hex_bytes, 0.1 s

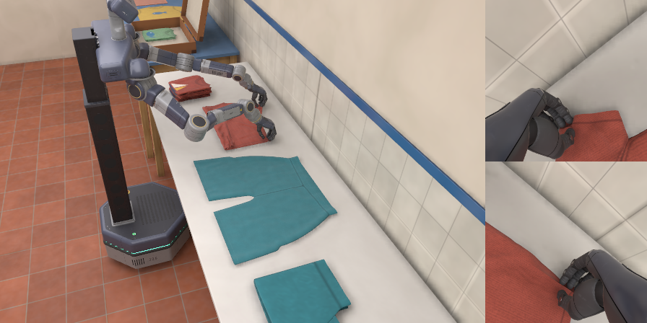R 131 1211 1755, 0 100 0, 94 0 33, 9, tips 16 39 121, 21 62 124, 4 64 124, -13 63 122, -27 65 110. L 110 1211 2066, 1 100 0, -95 1 -32, 9, tips 16 -39 121, 21 -62 124, 5 -64 124, -13 -62 122, -27 -65 110. Base. Camera 1226, 1 62 79, 100 -1 0

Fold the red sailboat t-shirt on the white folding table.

7FF7F9803800800800EE58008008008008008008007F27FC8008008008008008007FE805801800800800E3B8008008008008008007FF80C7FF80080C8007FF80D800800800800
